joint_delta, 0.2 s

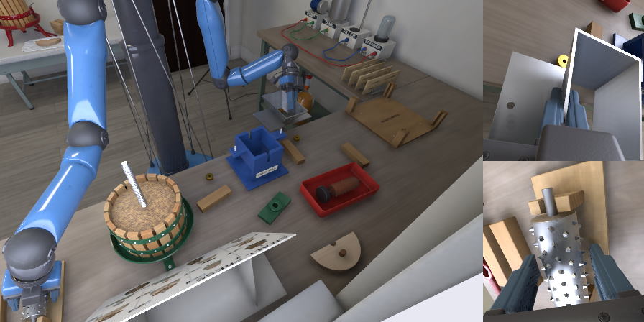R joints 36 42 56 -24 -90 -20, 526 -655 42, -13 -40 -91, 28 86 -42, 61. L joints 42 0 123 45 -104 -27, 451 344 100, 59 -40 -70, -20 -91 35, 7. Torso joints 615. Base. Camera 965 -404 718, -50 46 -74, 66 75 2

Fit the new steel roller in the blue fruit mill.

R500497505501501496460 L502501500503498502493 B500500500
